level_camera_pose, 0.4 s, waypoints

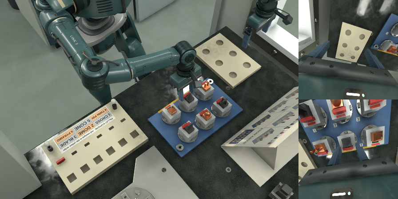R 118 999 651, 10 99 -14, -79 -1 -62, 44. L 385 901 845, 0 100 0, -76 0 -65, 110. Base. Camera 1085, -2 85 53, 100 2 0
R530750413510599486421499438044 L596725461500600500424500435110 B500500500

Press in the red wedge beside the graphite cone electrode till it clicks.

R529747414510599486421499439044 L596725461500600501424501435110
